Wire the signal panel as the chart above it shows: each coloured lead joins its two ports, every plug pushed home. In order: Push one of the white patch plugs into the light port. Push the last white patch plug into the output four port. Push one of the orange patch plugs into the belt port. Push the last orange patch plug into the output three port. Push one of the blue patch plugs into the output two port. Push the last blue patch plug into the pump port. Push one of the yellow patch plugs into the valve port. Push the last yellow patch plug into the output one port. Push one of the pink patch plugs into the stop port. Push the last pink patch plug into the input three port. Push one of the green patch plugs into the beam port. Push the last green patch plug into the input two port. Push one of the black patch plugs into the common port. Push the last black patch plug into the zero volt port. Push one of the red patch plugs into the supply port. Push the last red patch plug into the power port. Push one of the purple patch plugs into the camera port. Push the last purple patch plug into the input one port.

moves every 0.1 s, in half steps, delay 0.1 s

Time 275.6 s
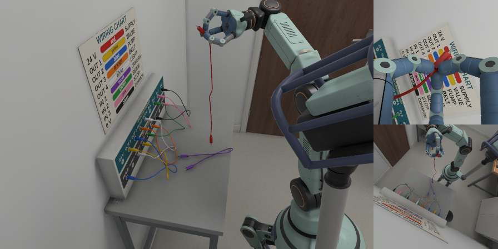C539 R512567446410509457458451576006t500489633i511506629m492506634e591596398

hold
hold
hold
hold
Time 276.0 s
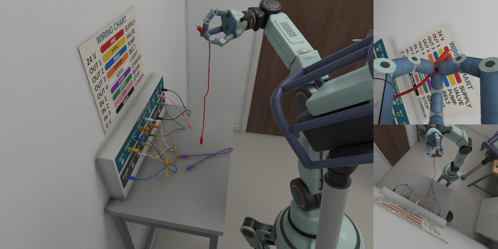C539 R512567446410509457458451576006t500489633i511506629m492506634e591596398

hold
hold
hold
hold
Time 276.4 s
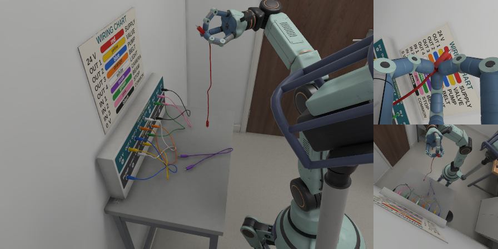C539 R512567446410509457458451576006t500489633i511506629m492506633e591596398

hold
hold
hold
hold
